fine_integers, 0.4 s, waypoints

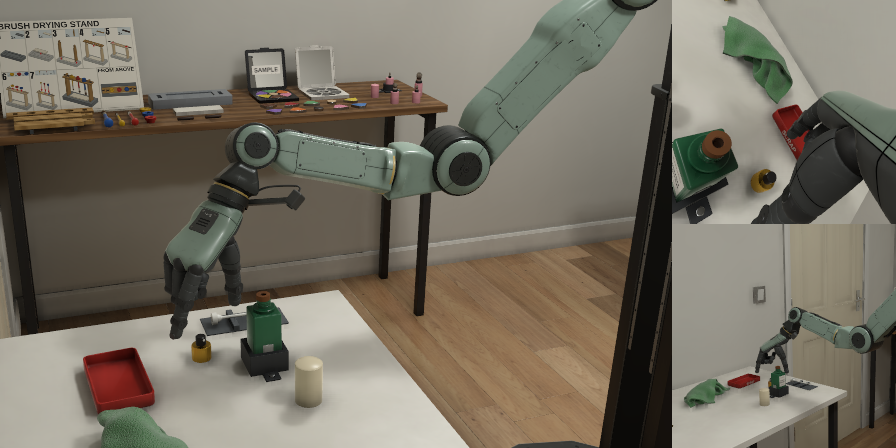R 764 191 82, 3 -4 -100, 67 74 -1, 76, tips 19 -9 148, 19 120 150, 8 53 89, -13 48 79. Camera 720 1358 685, -12 -92 -37, -99 12 2
76392,19131,8170,11067,28908,-384,7619,1920,-887,14828,1940,12009,14964,801,5275,8948,-1325,4843,7942

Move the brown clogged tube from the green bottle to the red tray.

71328,21484,11213,9418,26465,-2565,5030,1929,951,14907,1945,10128,15028,803,5274,8936,-1327,4856,7870
